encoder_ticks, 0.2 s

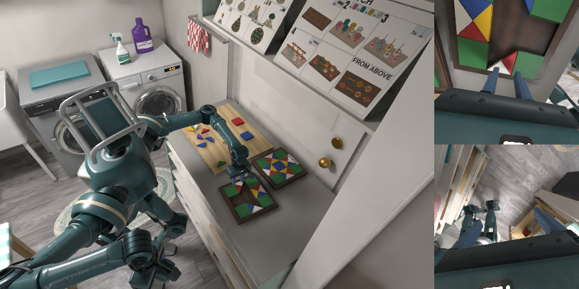R joints 10 120 16 113 -52 100 -152, 307 -370 313, 0 0 -100, 0 -100 0, 110. L joints 84 43 -86 96 -95 89 0, 485 196 57, 1 0 -100, -81 -59 0, 33. Torso joints 369. Base. Camera 527 -572 1099, -13 69 -72, 98 19 0
2159,3414,2235,3332,1461,3190,322,110,2998,2536,1064,3146,966,3066,2045,33,369,0,0,2048

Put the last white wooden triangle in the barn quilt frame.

2159,3414,2235,3332,1461,3190,322,110,2999,2628,1073,3225,979,3075,2026,36,369,0,0,2048
